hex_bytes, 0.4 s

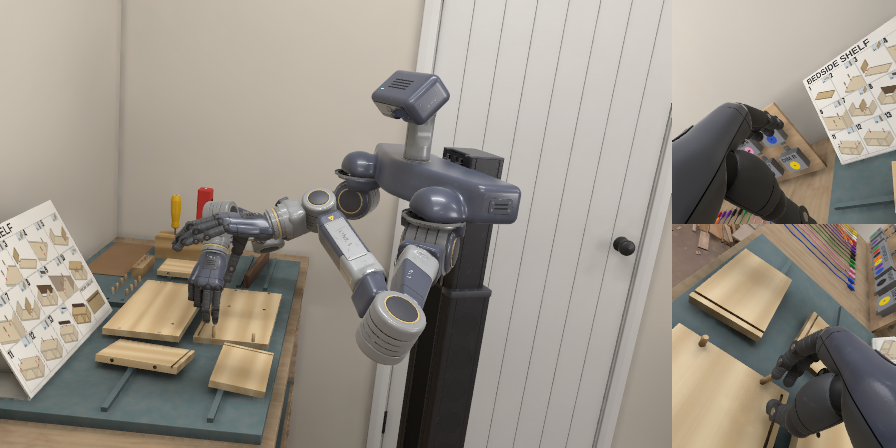R -219 595 1371, 0 100 0, -1 0 -100, 21, tips 15 29 124, 24 65 125, 6 65 125, -10 41 66, -22 39 59. L -207 392 1153, -54 82 -18, 78 57 26, 96, tips 15 12 123, 21 -106 124, 4 -106 125, -13 -107 122, -28 -104 102. Base. Camera 678, 3 25 97, 99 -10 0

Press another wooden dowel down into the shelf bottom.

80781391080280381CC91800800800800800800800800800800800800800800800800800800800800800000800800800800800800800800800800800800800800800800800800
